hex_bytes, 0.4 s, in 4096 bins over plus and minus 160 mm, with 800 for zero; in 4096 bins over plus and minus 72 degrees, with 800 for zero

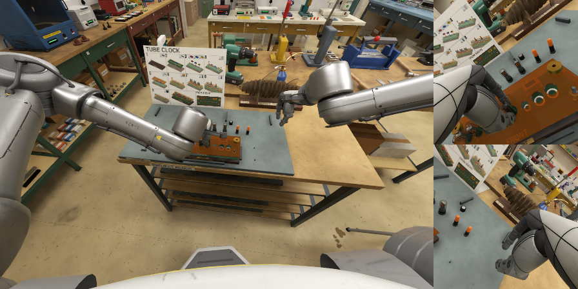R 243 389 453, 0 100 0, -6 0 100, 10, tips 15 32 134, 17 70 135, 7 47 80, -11 43 71. L -39 473 412, 1 100 3, -9 3 -100, 5, tips 16 -35 133, 18 -64 135, 7 -49 67, -11 -47 60. Base. Head -4 50. Camera 557, 0 77 64, 100 0 0

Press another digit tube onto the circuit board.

8037FB7FC800800800E578008008008008008008008008008008008007F8809887800800800FFF81C7597968298A1783800800800800800800800800800800800
